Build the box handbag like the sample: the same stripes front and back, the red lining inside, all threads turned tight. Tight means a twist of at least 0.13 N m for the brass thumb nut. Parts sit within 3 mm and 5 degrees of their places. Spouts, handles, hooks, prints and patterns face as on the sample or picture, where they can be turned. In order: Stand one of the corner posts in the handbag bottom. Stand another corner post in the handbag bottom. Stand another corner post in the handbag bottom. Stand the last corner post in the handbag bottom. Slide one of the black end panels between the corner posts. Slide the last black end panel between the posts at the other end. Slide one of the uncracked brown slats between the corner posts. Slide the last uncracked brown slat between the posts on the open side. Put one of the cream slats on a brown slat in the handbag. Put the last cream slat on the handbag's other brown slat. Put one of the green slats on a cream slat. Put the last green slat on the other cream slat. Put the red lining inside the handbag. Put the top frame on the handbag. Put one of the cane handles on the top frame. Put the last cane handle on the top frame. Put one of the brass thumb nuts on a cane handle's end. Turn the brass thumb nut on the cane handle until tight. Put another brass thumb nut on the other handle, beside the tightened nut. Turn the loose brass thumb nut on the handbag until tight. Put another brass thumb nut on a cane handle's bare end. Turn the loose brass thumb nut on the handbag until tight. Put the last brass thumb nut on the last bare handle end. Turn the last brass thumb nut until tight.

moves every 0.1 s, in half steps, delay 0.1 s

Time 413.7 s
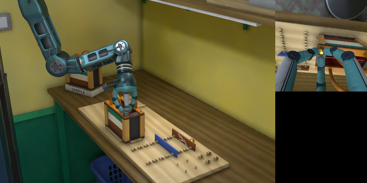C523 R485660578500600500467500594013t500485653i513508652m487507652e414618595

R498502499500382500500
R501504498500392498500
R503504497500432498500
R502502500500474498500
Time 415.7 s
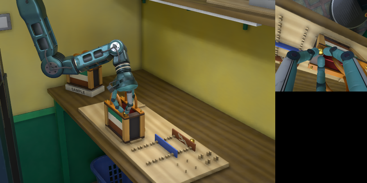C523 R485660579499600500439500579012t500486652i513507652m487507652e410619595

R502510500500434498500
R502512500500528498500
R500514502500594500500
R499512502500616500500t500498501
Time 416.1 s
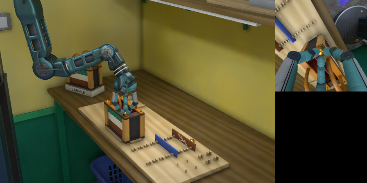C523 R485661578500600500425500566012t500487652i513507652m487507652e409619595

R498508500500620502500
R500502500500622502500t500498501
R500498500499570502500
R500494500499478502500
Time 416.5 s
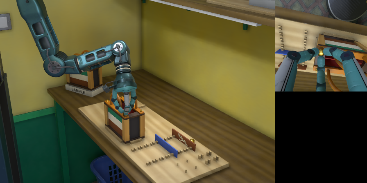C523 R485661578501600500498500600013t500485653i513507653m487507652e420617596

R498492500500410502500
R498494499500386500500t500499500
R498500499500382500500t500501500
R500508498500382498500t500501499
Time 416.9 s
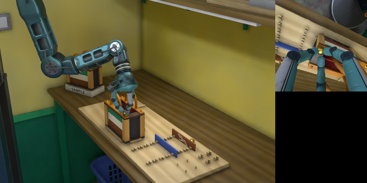C523 R485660578499600501439499579013t500484653i513507653m487507652e410619595

R502510500500436498500
R500512500500528498500
R500512502500592500500
R500510502500616500500
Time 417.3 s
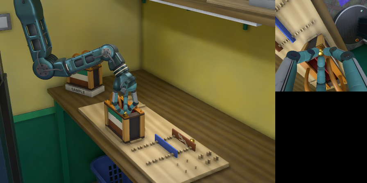C523 R485661578500600500425500566013t500485652i512507652m487507652e409619595

R500506500499620502500t500500501
R500502500499622502500
R500496500499570502500i501500500
R500492500499478502500t500501500
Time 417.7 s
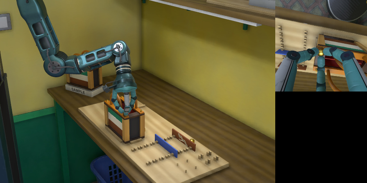C523 R485661578501600500498500600013t500485653i513507653m487507652e420617596

R498492500500410500500
R496494499500386500500
R498500499500382500500
R500506500500382500500
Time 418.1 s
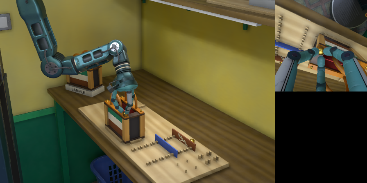C523 R485660578499600500439499579013t500485653i513508652m487507652e409619595

R502510500500434498500
R502514500500526498500
R500514502500594500500t500499500
R499512502500618502500t500498501i499500500
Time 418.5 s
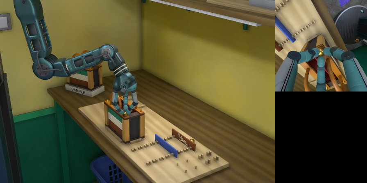C523 R485661578500600500425500566013t500487652i513508652m487507652e409619595

R498508500500620502500
R500502500499622502500t500499501
R500496500499570502500
R500494500499476502500
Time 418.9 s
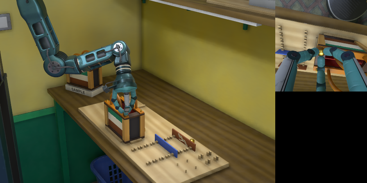C523 R485661578501600500498500600013t500485652i513508653m487507652e420617596

R498492500500410502500
R496494501500386500500t500499500
R498500499500382498500
R500506498500382498500t500501500
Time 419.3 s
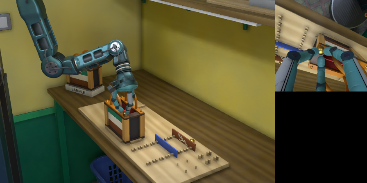C523 R485660579499600501439499579013t500484653i513507653m487507652e409619595

R501510498500436498500
R502514500500528500500
R499512502500592502500
R499510502498616500500
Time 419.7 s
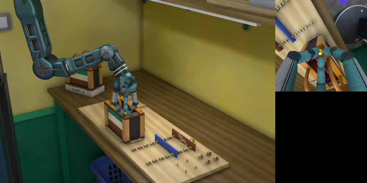C523 R485662578500600501425500566013t500486653i513508653m487507652e409619595

R500508500498622500500
R500502500500622502500
R500496500499570502500t500500499
R500492500499476502500
